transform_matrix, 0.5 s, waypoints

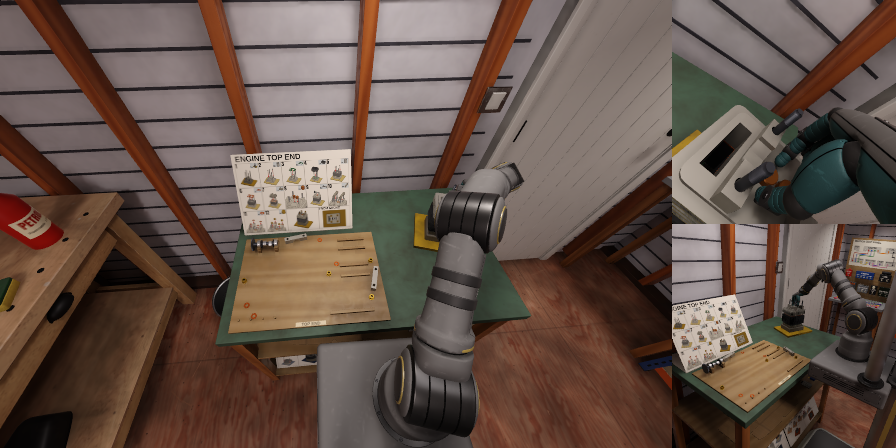R 570 -291 184, 3 8 -100, 96 -29 1, 13, tips 13 21 105, 13 58 105, 6 36 57. Base. Camera 17 153 746, 65 -4 -76, -6 -100 0
matrix: 0.290 0.957 0.029 0.570 0.953 -0.292 0.077 -0.291 0.082 0.006 -0.997 0.184; gripper: 0.013; thumb: 0.013 0.021 0.105; index: 0.013 0.058 0.105; middle: 0.006 0.036 0.057
base: 0.000 0.000 0.000

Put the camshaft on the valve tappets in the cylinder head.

matrix: 0.290 0.957 0.029 0.570 0.953 -0.292 0.077 -0.291 0.082 0.006 -0.997 0.205; gripper: 0.014; middle: 0.005 0.037 0.062
